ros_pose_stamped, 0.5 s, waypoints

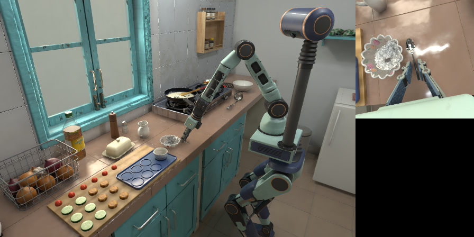R 489 212 24, 42 3 -91, 7 -100 0, 20. Base. Camera -194 1278 750, 51 -75 -42, -83 -57 0
pose: {position: {x: 0.4891, y: 0.2124, z: 0.0241}, orientation: {x: -0.976, y: -0.036, z: -0.214, w: 0.009}}
gripper: {position: 0.0200}
base: {forward: 0.0000, left: 0.0000, turn_left: 0.000}

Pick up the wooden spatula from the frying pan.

pose: {position: {x: 0.4900, y: 0.2113, z: 0.0432}, orientation: {x: -0.976, y: -0.036, z: -0.214, w: 0.009}}
gripper: {position: 0.0500}
base: {forward: -0.0001, left: 0.0003, turn_left: 0.000}
